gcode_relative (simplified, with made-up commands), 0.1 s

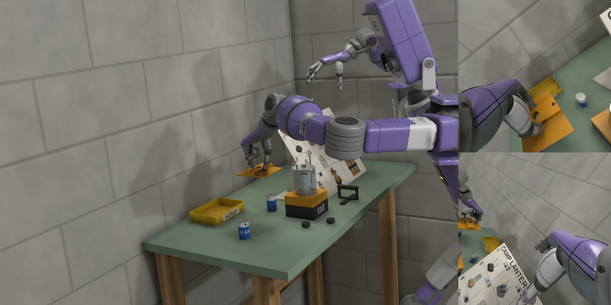R 321 -382 391, 34 0 -94, 94 0 34, 96, tips 15 -12 123, 21 106 124, 4 106 125, -13 107 122. L 589 -34 201, 0 0 -100, -82 57 0, 18, tips 15 -24 124, 16 -69 125, 6 -45 63, -10 -42 56. Base. Camera 592 1596 643, 5 -97 -23, -99 -3 -11

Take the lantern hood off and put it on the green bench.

T2 G91 G1 X1.8 Y0.6 Z-23.1 A0.0 B0.0 C0.0 S2.7
